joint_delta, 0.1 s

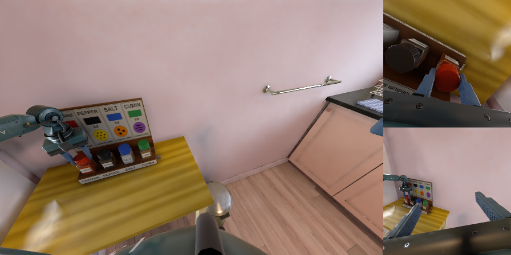R joints 28 38 49 143 -73 91 -7, 300 -256 1367, 67 74 -7, 72 -63 28, 110. L joints 90 83 -100 95 -91 81 -128, 403 489 1022, 0 0 -100, -64 77 0, 43. Torso joints 507. Base. Camera 115 8 1447, 78 8 -62, 10 -100 0

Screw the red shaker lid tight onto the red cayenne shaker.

R495494504503500503496500 L497499498499499496220492 T503 B500500500
